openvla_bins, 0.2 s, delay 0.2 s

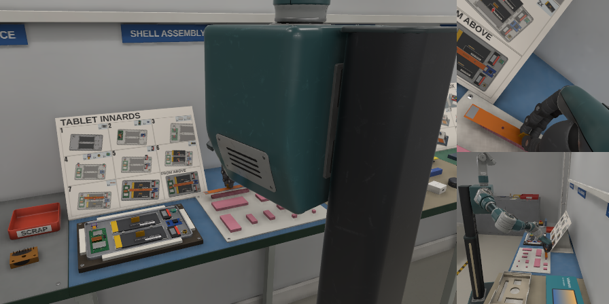R 5 100 1133, 0 94 35, -35 -33 88, 0, tips 15 40 124, 24 52 125, 7 54 125, -9 41 57, -21 41 52. Base. Camera 530, 0 -94 -35

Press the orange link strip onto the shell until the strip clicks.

104 134 107 129 130 129 0 128 128 128 128 128 128 128 128 128 127 129 127 128 128 128 128 128 128
